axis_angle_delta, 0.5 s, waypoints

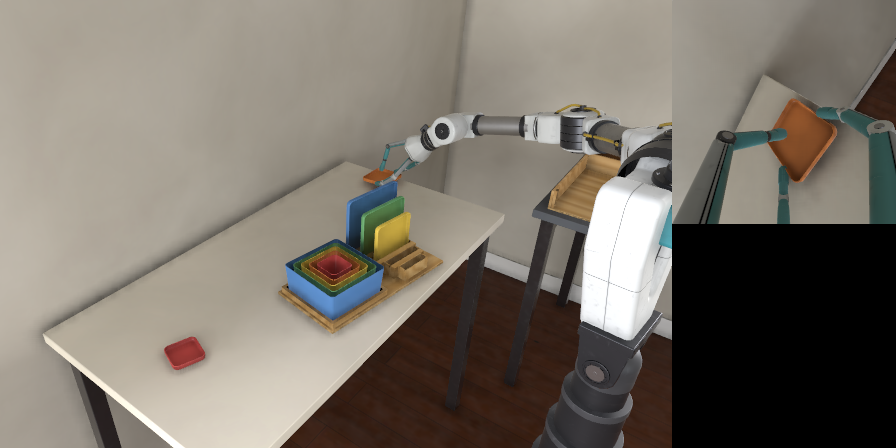R 872 -387 47, 74 8 -67, -67 -7 -74, 66, tips 0 -2 198, 51 28 199, -51 29 199. Base. Camera -164 867 844, 60 -60 -53, -71 -71 1

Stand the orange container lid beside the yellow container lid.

position: -4.4 5.4 13.9; rotation: -0.72 -0.02 0.69 31.0; gripper: 5.1; thumb: 0.0 0.0 0.0; index: -2.2 -0.3 -0.1; middle: 2.2 -0.3 -0.1
base: 0.0 0.0 0.0
